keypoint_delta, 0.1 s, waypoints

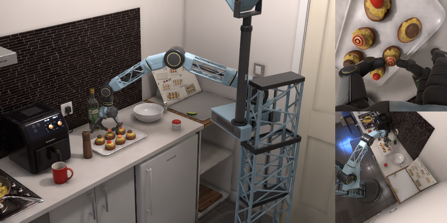R -362 1290 2508, 0 100 0, -99 0 16, 25, tips 0 -26 158, 30 108 169, 0 22 160, -30 108 169. Camera 1354, 0 42 91, 100 0 0

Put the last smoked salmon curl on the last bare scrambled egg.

R500502500486500502514500498t500502499i500501500m500498499r500501500
